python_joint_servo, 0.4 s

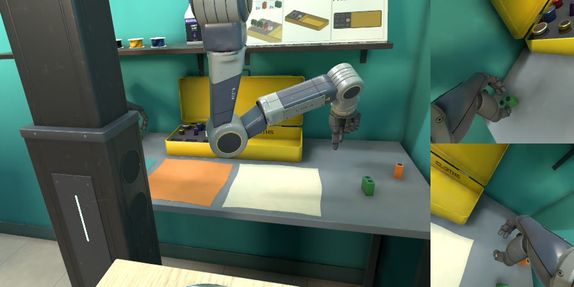R joints 1 11 66 102 23 -84 -56, 352 -468 106, 5 -2 -100, 98 -18 5, 37, tips 15 21 124, 24 73 125, 6 73 125, -10 41 66, -21 39 60. L joints 8 21 21 73 26 -72 -62, 535 290 45, 4 -1 -100, -88 47 -4, 35, tips 15 -22 125, 24 -72 126, 7 -71 125, -10 -40 66, -22 -39 59. Torso joints 600. Base. Camera -551 -370 480, 88 27 -39, 26 -96 -6
right.servo_j([0.010, 0.195, 1.160, 1.779, 0.401, -1.463, -0.984])
right.gripper.move(0.037)
right.move_thumb(0.015, 0.021, 0.124)
right.move_index(0.024, 0.073, 0.125)
right.move_middle(0.006, 0.073, 0.125)
right.move_ring(-0.010, 0.041, 0.066)
right.move_little(-0.021, 0.039, 0.060)
left.servo_j([0.137, 0.369, 0.375, 1.276, 0.456, -1.252, -1.075])
left.gripper.move(0.035)
left.move_thumb(0.015, -0.022, 0.125)
left.move_index(0.024, -0.072, 0.126)
left.move_middle(0.007, -0.071, 0.125)
left.move_ring(-0.010, -0.040, 0.066)
left.move_little(-0.022, -0.039, 0.059)
torso.move(0.600)
base.move(0.000, 0.000, 0.000)

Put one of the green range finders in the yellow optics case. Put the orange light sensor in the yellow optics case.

right.servo_j([0.406, 0.495, 1.074, 1.499, 0.221, -1.491, -1.252])
right.move_thumb(0.015, 0.022, 0.124)
left.servo_j([0.140, 0.367, 0.375, 1.261, 0.460, -1.239, -1.087])
left.gripper.move(0.034)
left.move_index(0.024, -0.071, 0.126)
left.move_little(-0.021, -0.039, 0.059)
